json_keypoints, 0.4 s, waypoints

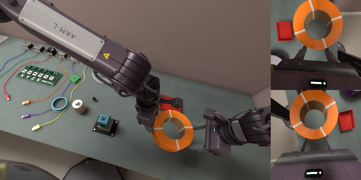R 435 -314 181, -3 32 -95, 100 8 0, 64. L 421 -158 179, 2 -32 -95, -100 -9 0, 64. Base. Camera 220 -140 643, 53 19 -83, 45 -89 8
{"right": {"points": [438.0, -352.2, 294.9, 392.8, -317.5, 181.2, 476.8, -310.5, 181.2]}, "left": {"points": [418.1, -119.9, 292.3, 379.0, -161.7, 178.7, 463.0, -154.1, 178.3]}, "base": [0.0, 0.0, 0.000]}

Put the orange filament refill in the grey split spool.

{"right": {"points": [437.5, -348.2, 295.6, 392.3, -311.1, 182.7, 475.8, -303.6, 182.8]}, "left": {"points": [417.4, -124.4, 295.7, 379.0, -169.5, 183.2, 462.4, -162.1, 182.9]}, "base": [1.0, 0.0, 0.004]}
